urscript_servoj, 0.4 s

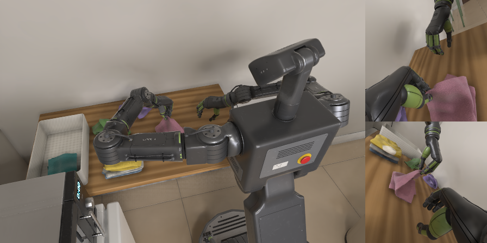R joints 67 25 -85 117 33 -51 45, 407 96 977, 16 24 -96, 53 80 29, 40, tips 15 19 124, 21 74 125, 4 74 126, -12 75 122, -28 77 109. L joints 84 76 -91 108 110 -49 -37, 443 274 1006, 3 -6 -100, -50 86 -7, 0, tips 14 -38 125, 19 -53 126, 3 -48 126, -13 -48 122, -28 -49 109. Torso joints 477. Base. Camera -444 442 1863, 68 -19 -71, -29 -95 -3
servoj([1.1629, 0.4442, -1.4922, 2.0438, 0.5819, -0.8916, 0.7877]) # right
rq_move(150) # right
set_thumb([0.015, 0.019, 0.124]) # right
set_index([0.021, 0.074, 0.125]) # right
set_middle([0.004, 0.074, 0.126]) # right
set_ring([-0.012, 0.075, 0.122]) # right
set_little([-0.028, 0.077, 0.109]) # right
servoj([1.4725, 1.3187, -1.5861, 1.8846, 1.9190, -0.8605, -0.6504]) # left
rq_move(255) # left
set_thumb([0.014, -0.038, 0.125]) # left
set_index([0.019, -0.053, 0.126]) # left
set_middle([0.003, -0.048, 0.126]) # left
set_ring([-0.013, -0.048, 0.122]) # left
set_little([-0.028, -0.049, 0.109]) # left
set_torso([0.477])
set_base([0.000, 0.000, 0.0000])

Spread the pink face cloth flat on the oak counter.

servoj([1.1283, 0.3849, -1.5164, 1.9753, 0.5569, -0.7925, 0.7297]) # right
rq_move(149) # right
set_ring([-0.012, 0.075, 0.121]) # right
servoj([1.4325, 1.4055, -1.5521, 1.8824, 2.0708, -0.8177, -0.7972]) # left
set_thumb([0.018, -0.062, 0.115]) # left
set_index([0.019, -0.038, 0.120]) # left
set_middle([0.004, -0.040, 0.122]) # left
set_ring([-0.013, -0.047, 0.122]) # left
set_base([0.000, 0.000, 0.0001])
